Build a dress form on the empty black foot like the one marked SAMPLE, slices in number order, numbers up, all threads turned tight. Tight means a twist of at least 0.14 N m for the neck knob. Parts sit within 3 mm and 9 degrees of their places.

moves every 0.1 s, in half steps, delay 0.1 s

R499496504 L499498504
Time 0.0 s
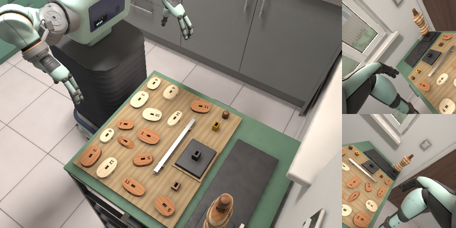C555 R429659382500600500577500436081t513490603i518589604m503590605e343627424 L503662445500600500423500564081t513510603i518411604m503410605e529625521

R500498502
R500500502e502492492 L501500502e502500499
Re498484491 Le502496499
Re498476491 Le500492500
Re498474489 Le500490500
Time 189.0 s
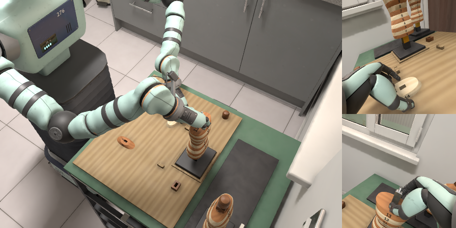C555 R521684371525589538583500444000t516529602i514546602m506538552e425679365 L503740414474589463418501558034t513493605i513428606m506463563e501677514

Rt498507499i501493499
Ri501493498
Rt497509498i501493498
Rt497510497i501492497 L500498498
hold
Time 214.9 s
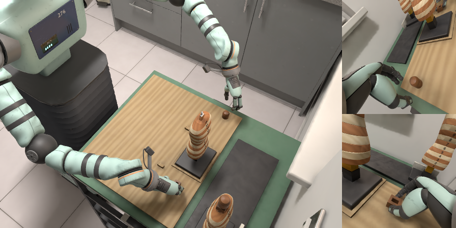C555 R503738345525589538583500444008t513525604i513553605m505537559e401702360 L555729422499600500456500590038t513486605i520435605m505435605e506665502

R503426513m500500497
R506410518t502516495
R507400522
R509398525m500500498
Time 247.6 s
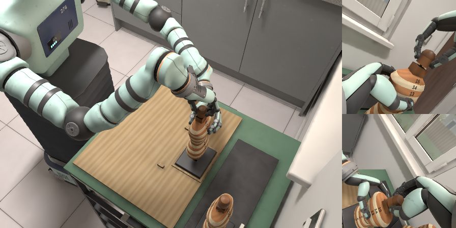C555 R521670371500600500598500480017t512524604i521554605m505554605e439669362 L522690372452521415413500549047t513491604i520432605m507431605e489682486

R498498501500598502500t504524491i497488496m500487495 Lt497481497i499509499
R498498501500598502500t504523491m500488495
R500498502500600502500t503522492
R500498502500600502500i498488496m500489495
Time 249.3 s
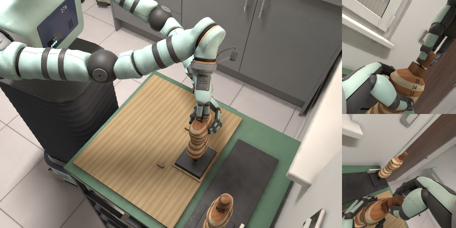C555 R521670371500600500484500401018t513523604i520554605m505554605e453650394 L522691372452521415413500549047t513491604i520432605m506430605e489682486

Rt503520493m500491496
Rt503522492i498489496m500489496
Rt503525490i498487495m500488495
Rt501513496i499493498m500494498
Rt500499500i500501500m500500499
R494498501500486500500m500501500e498526500
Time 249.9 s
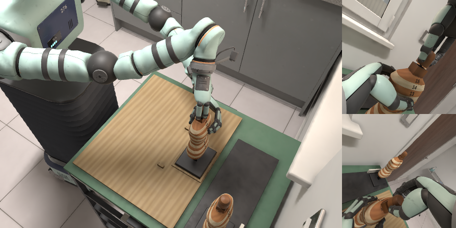C555 R521670371500600500484500401017t513524604i520553605m505554605e453650394 L522691372452521415413500549047t513491604i520432605m506430605e489682486

R494498501500462500500t500498500i500502500m500502500
R496498499500438500500t500499500i500502500m500502500
R496498499500416500500t500498500i500503500m500503500
R494498499500402500500t500495500i500506500m500506500e468552408
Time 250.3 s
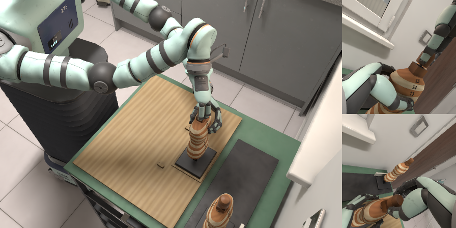C555 R521670371500600500511500401023t513520604i520556605m505556605e451661391 L522691372452521415413500549047t513491604i520432605m506430605e489682486

R494498501500400500500t500496500
R496498501502398500500t500498500
R498498501502398500500m501502500
R498496500502400500500
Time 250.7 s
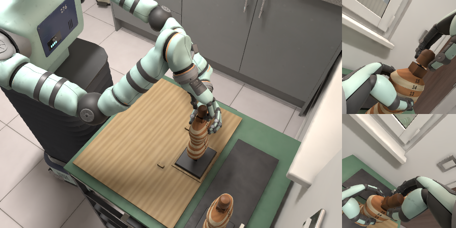C555 R520671371500600499577499436032t513517604i520561605m505561605e444670372 L522691372452521415413500549047t513491604i520432605m506430605e489682486

R498496500502400500500
R498496500502400500500
R498496500502400500500
R498494500502398499500
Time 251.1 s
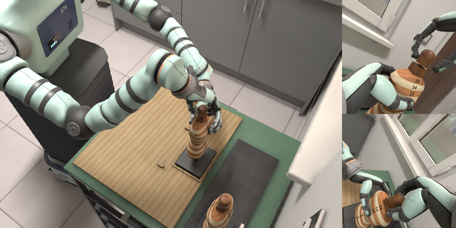C555 R520671371499600499600501507032t513517604i520562605m506562605e439670362 L522691372452521415413500549047t513491604i520432605m506430605e489682486

R500494502504400499500
R500496502502410500500
R498496501500428500500
R498496501500454498500
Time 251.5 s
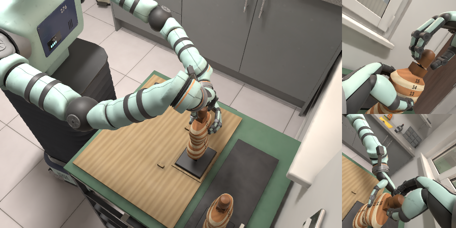C555 R521670371500600500568500573032t513517604i520562605m506562605e443659364 L522691372452521415413500549047t513491604i520432605m506430605e489682486

R495496503500480500500
hold
R496496501498500500500
hold
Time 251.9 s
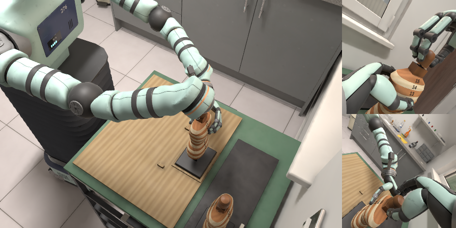C555 R521670371500600501551500586032t513517604i520562605m506562605e446651367 L522691372452521415413500549047t513491604i520432605m506430605e489682486

R498498501
hold
hold
hold
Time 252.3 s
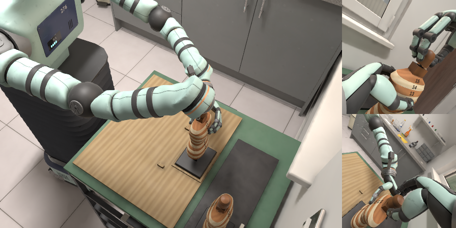C555 R521670371500600500551500586032t513517604i520562605m506562605e446651367 L522691372452521415413500549047t513491604i520432605m506430605e489682486

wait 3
R497496503t500505500i500494500m500495500
R499496504500502500500i500490500m500490500
Ri500495500
R496498501500502500500t500504500i499495500m500495500
Rt500505499i499497499m500499499
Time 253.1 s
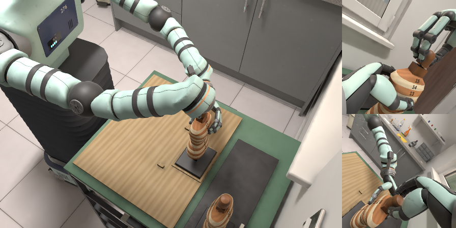C555 R521670371500600500552500586022t513521604i521555605m506555605e446651367 L522691372452521415413500549047t513491604i520432605m506430605e489682486

R496498501500502500500t501518495i498491498m499493497
Rt503529489i498486495m499487494
Rt503531487i498484494m499485493
Rt503531486i498483493m499484492 Lt498482498
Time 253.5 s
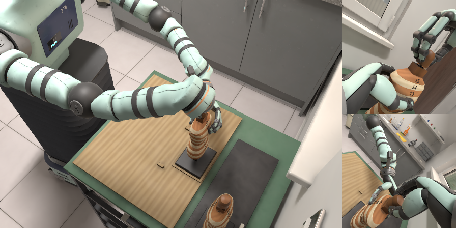C555 R521670371500600500553500585018t513524604i520554605m505554605e446651367 L522691372452521415413500549047t513491604i520432605m506430605e489682486

Rt503530487i497483494m499484493
Rt502529487i497484494
Rt502527489i497485495m500486494
R496496501500506498500t502524491i498487496m500488495
R496498501500526500500t501522492i497488496
R496498501500548500500t501520493i498489496m500489496 Lt498481497m499511498
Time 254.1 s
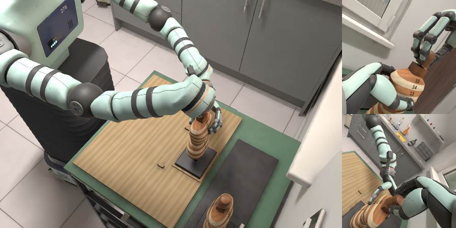C555 R521670371500600500554500584017t513524604i521553605m505554605e445652367 L522691372452521415413500549047t514491605i520432605m506430605e489682486

R496498501500572500500t501518494m501490496e480566481
R496498501500592500500t502517495i498490497m501491497 Lt498480497
R498498501500598500500i498491497
R500498502500598500500t504517495
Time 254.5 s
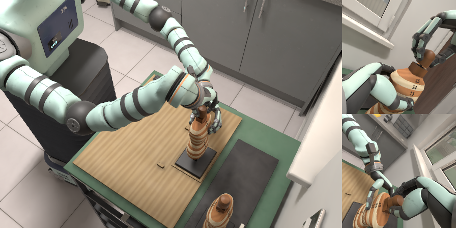C555 R521670371500600500589500545017t511523604i521552605m505554605e441666362 L522691372452521415413500549047t514491605i520432605m506430605e489682487

R498498501500598500500t504516495i498492498e503514513
R498498501500600500500t505516495
R499500504500600500500t504517494i497492497
R499498504500598500500
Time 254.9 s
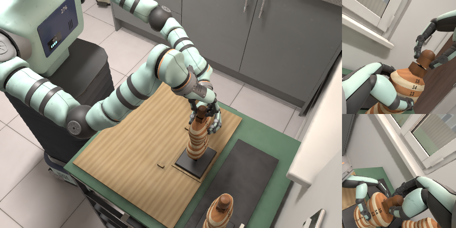C555 R521670371500600500596500471018t512523604i521553606m506554605e440669364 L522690372452521415413500549047t514491605i520432605m506431605e489682487

R498498501500600500500
R498498501500600502500t504521493i498489496m499489495
R497498503500600502500t504524492i498488496m499488495
R497498503498596501500t504525491
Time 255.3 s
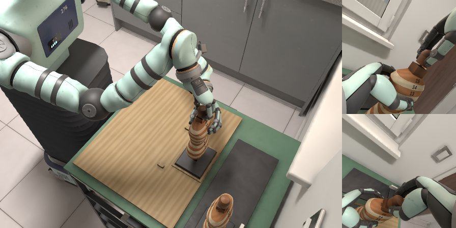C555 R521670371500600501548501412018t512523604i520553605m505554605e448666378 L522691372452521415413500549047t514491605i520432605m506431605e489682486

R497498505498580501500t504526490i498488496m500488495
R495498505498560501500 Lt497481497
R493498503498532501500t504524491m500489495
R494498501500510500500t504523492
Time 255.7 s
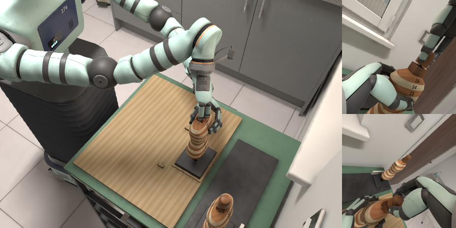C555 R522670371500600500489500401017t513523604i520553605m505554605e453652393 L522690372452521415413500549047t514491605i520432605m506430605e489682486

R494498501i498489496
Rt504522492
Rt503521493i499490497m500490496
Rt503520493
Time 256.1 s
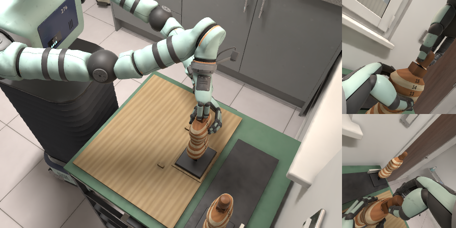C555 R521670371500600500484500401018t513523604i520553605m505554605e453650394 L522690372452521415413500549047t513491605i520432605m506430605e489682487

hold
Rt501510497i499495498m500495498
Rt499500500i499500500m499500500
R494498501500486500500t500499500i499501500m500501500
R494498501500462500500t500499500i499502500m500501500
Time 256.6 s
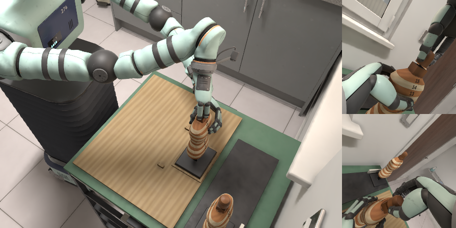C555 R521670371500600500486500401020t512522604i521554605m505555605e453650394 L522690372452521415413500549047t513491605i520432605m506430605e489682487

R496498501500438500500t500499500i500502500m500502500
R496498499500416500500t500498500i500502500m500503500e475564424
R496498499500404500500t500495500i500507500m500506500
R494500501501400502500i500506500
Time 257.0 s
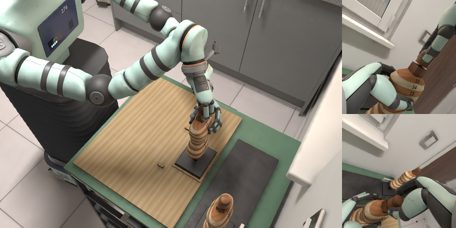C555 R521670371501600499538499407025t513520604i520556606m505557605e450664385 L522690372452521415413500549047t513491605i520432605m506430605e489682487

R496498501501398502500t500498500
R496498499502398500500
R498496500504400501500
R498494500504400499500
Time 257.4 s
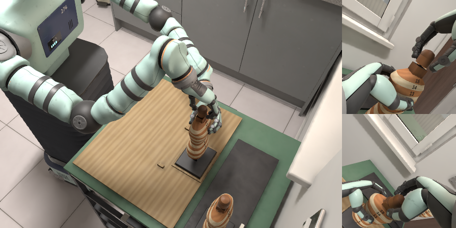C555 R521671372499600499592500461033t513517604i520562606m505562605e442669367 L522690372452521415413500549047t513491605i520432605m506430605e489682487

R498496500502400499500
R499496498502400499500
R500494498502400500500
R500494500502400500500
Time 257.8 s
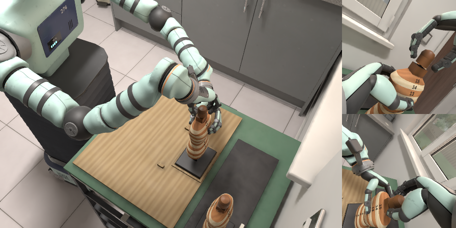C555 R521671371500600499593501536032t513517604i520562606m505562605e439668361 L522690372452521415413500549047t513491605i520432605m506430605e489682487

R498496501502410499500
R498496501502428499500
R498496501500454500500
R497496503498480500500
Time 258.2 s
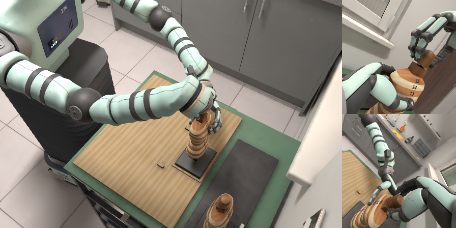C555 R521670371500600501555499584032t513517604i520562606m505562605e445654365 L522690372452521415413500549047t513491605i520432605m506430605e489682487

hold
hold
hold
Rt500505500i500495500m500495500
R496498499500502500500t500506500i500494500
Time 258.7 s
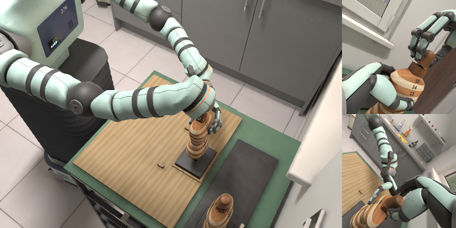C555 R521670371500600500551500586032t513517604i520562606m505562605e446651367 L522690372452521415413500549047t513491605i520432605m506430605e489682487

Ri500494500m500495500
R496496501500502500500t500504500i500494500m500494500
Rt500499500i500495500m500495500
R495498503500502500500t501511497i499494498m500495498
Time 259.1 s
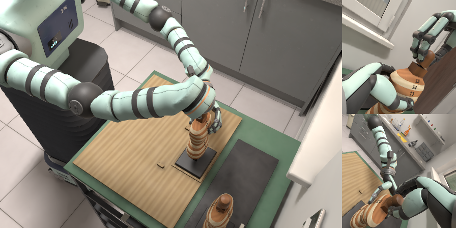C555 R521670371500600500552500585021t513522605i520556606m505555606e446651367 L522691372452521415413500549047t513491605i520432605m506430605e489682487

Rt502524491i498489495m499491495
R496498501500502500500t504532486i497486494m499488493
hold
Rt505531486i498484494m500487494
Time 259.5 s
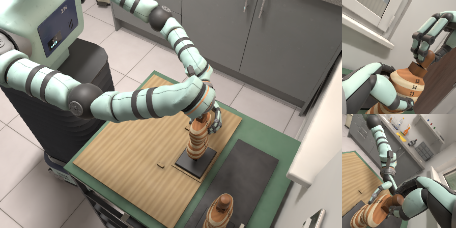C555 R521671371500600500553500585017t512524604i520554605m505553604e445652367 L522691372452521415413500549047t513491605i520432605m506430605e489682487

Ri498483494
Rt504530487
R496496501500504500500t504528488i497484495m499488495
R496496501500524500500t504527489i497485495
R496496501500550500500t504525490i498486495m499489495
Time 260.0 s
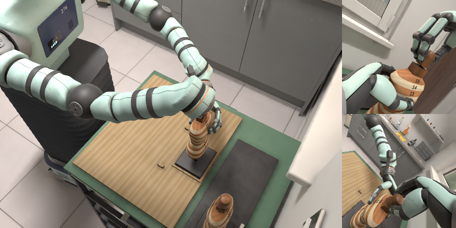C555 R521671371500600500554500584017t512524604i520555605m506554605e445652366 L522691372452521415413500549047t513491605i520432605m506431605e489682487

R496496501500574500500t504524491m500490496
R495498503500590500500t503523492i498487496e475558482
R497498503500596500500t503522492m500491496
R497498503500598500500t504522492i498488496
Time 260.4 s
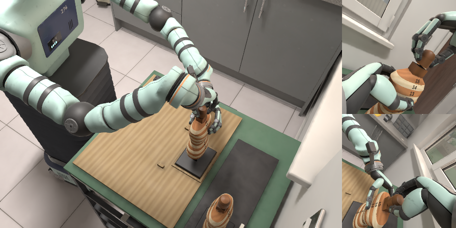C555 R521670371500600500589500545018t512524604i521554605m505554605e440665361 L522690372452521415413500549047t513491605i520432605m506431605e489682487

R500498502500600500500t504521492e502514509
R500498502500600500500t504521493i498488496m499491497
R500498502500600500500
R500498502500598500500 Lt496481497
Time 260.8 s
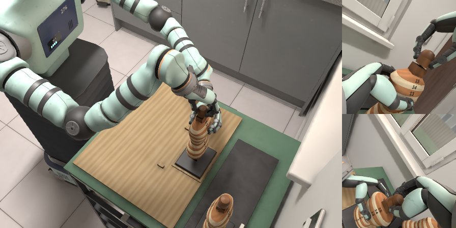C555 R521671371500600500596500470018t512524604i521554605m505554605e440668362 L522690372452521415413500549047t513491605i520432605m506430605e489682487

R498498501500598500500
R498498501500600502500
R497498503498600501500
R497498503498596501500t504522492i499490497m500493497
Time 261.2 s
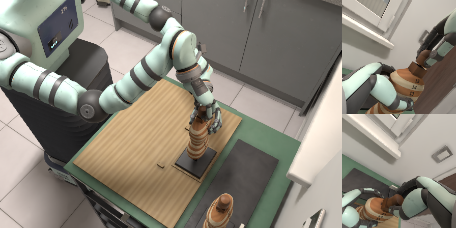C555 R521670371501600501548501413018t512523604i520554605m504553605e447665376 L522690372452521415413500549047t513491604i520432605m506430606e489682486

R497498503498580501500
R495498505498562501500
R493498503500534502500
R492498500500510502500
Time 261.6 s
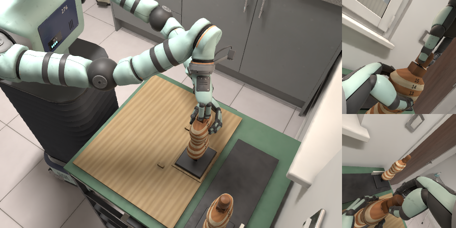C555 R522671371501600500489500401018t512523604i520554605m504553605e453652392 L522690372452521415413500549047t513490604i520431605m506430606e489682486

hold
hold
R493498503t504516495i498492497m500494497
R493498503502494500500t501506499i499497499m500498499
